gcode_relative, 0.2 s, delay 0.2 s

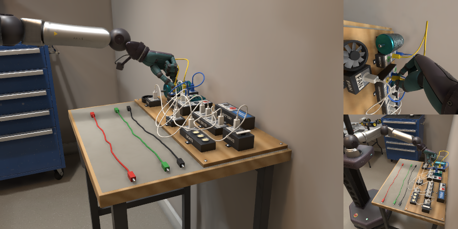R 693 160 908, 31 -66 -69, 91 42 0, 1, tips 14 35 125, 16 56 126, 6 45 62, -10 43 56, -22 42 51. Base. Camera 265 -842 1190, 36 87 -34, 92 -39 -2

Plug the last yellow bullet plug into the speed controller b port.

G91 G1 X4.0 Y-8.4 Z-0.8 A0.0 B0.0 C0.0 S0.0
